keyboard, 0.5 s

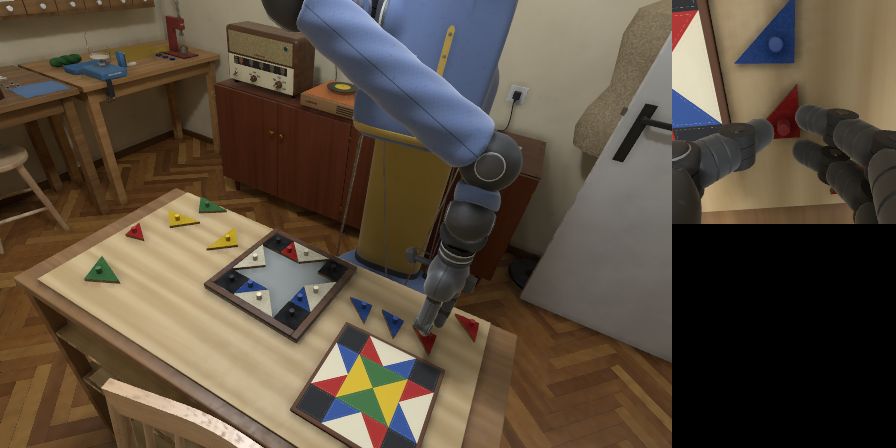R 249 599 485, 0 100 0, 59 0 80, 15, tips 0 -20 176, 15 18 178, -15 18 178. Base. Camera 663, 6 60 80, 100 -9 0

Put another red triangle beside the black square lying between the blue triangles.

> f21 x9 thumb 0 4 0 index 0 -3 0 middle 0 -4 0
